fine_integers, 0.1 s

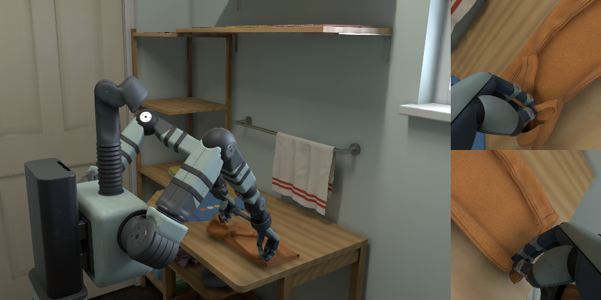R 500 -125 37, -28 -1 -96, 96 -2 -28, 0, tips 13 39 102, 18 45 105, 7 46 105, -10 40 102. L 493 88 86, -28 -2 -96, -95 -9 29, 0, tips 13 -43 101, 19 -49 106, 2 -44 104, -11 -41 102. Base. Camera -351 -1104 726, 56 79 -25, 82 -58 1
49975,-12514,3700,-20942,-20502,3067,0,1297,3867,10216,1836,4483,10519,681,4583,10538,-1029,3986,10242,49256,8797,8555,21613,-19609,-2950,0,1324,-4285,10065,1880,-4916,10576,163,-4382,10413,-1052,-4098,10241,0,0,0

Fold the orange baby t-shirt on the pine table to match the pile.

50664,-12454,3711,-20589,-20172,3667,4,1820,6913,8147,1575,2250,9285,431,3374,9874,-1029,4027,10240,51523,8719,8572,20535,-20049,-3673,0,1864,-6916,8243,1586,-2414,9279,364,-3456,9906,-1052,-4050,10243,0,1,0
